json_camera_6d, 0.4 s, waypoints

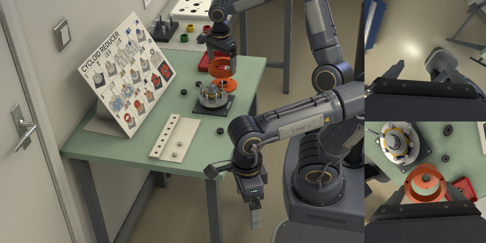R 148 -209 2042, 9 79 61, -66 -40 63, 103. L 159 205 1331, 9 79 61, -19 -59 79, 110. Base. Camera 1186, -9 -79 -61
{"right": {"position": [0.148, -0.209, 2.042], "rotation": [-0.742, 0.459, -0.489, -0.665, -0.405, 0.628], "gripper": 0.103}, "left": {"position": [0.159, 0.205, 1.331], "rotation": [-0.978, 0.186, -0.094, -0.187, -0.589, 0.786], "gripper": 0.110}, "base": [0.000, 0.000, 0.000]}

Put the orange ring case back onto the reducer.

{"right": {"position": [0.123, -0.203, 1.972], "rotation": [-0.742, 0.459, -0.488, -0.664, -0.405, 0.628], "gripper": 0.085}, "left": {"position": [0.159, 0.205, 1.331], "rotation": [-0.978, 0.186, -0.094, -0.187, -0.589, 0.786], "gripper": 0.110}, "base": [0.000, 0.000, 0.000]}
